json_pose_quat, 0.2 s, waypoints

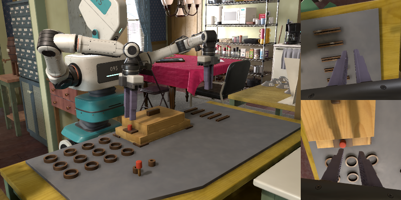R 463 -194 122, 1 -10 -99, 95 -30 4, 36. L 471 360 138, 0 0 -100, 9 100 0, 16. Base. Camera 1308 -964 494, -66 70 -26, 73 68 -3
{"right": {"position": [0.463, -0.194, 0.122], "rotation": [0.045, 0.805, 0.590, -0.026], "gripper": 0.036}, "left": {"position": [0.471, 0.360, 0.138], "rotation": [0.001, 0.045, 0.999, 0.001], "gripper": 0.016}, "base": [0.000, 0.000, 0.000]}

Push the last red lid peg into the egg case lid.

{"right": {"position": [0.513, -0.234, 0.122], "rotation": [0.040, 0.884, 0.465, 0.017]}, "left": {"position": [0.471, 0.360, 0.137]}}
